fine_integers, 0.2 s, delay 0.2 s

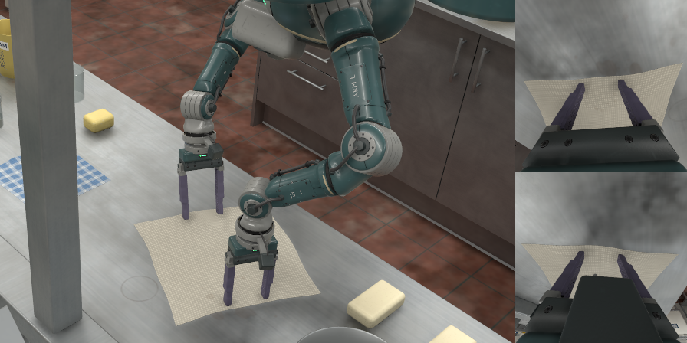R 228 86 15, -11 29 -95, -94 -35 0, 64. L 133 335 13, 0 0 -100, 94 35 0, 64. Camera 226 1473 1077, -6 -82 -56, -100 1 9
22750,8625,1532,-24150,16754,3818,6414,13332,33545,1336,17925,25786,9,6413

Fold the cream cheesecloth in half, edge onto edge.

22765,8242,1333,-24152,16755,3818,4772,13263,33234,1241,17923,25804,12,5387
